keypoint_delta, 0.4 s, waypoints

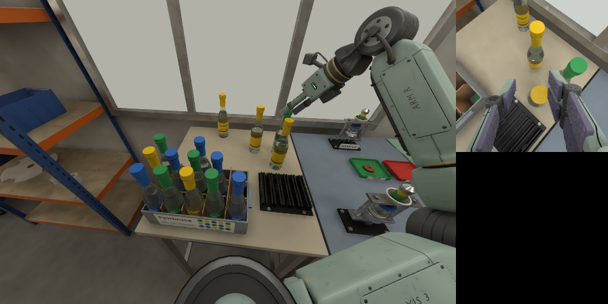R 204 229 464, -34 82 46, 81 1 59, 46. Base. Head 6 42. Camera 512, 0 67 74, 100 0 0

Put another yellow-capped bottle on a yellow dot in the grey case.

R505501509503499507506499502 B500500500 E500500
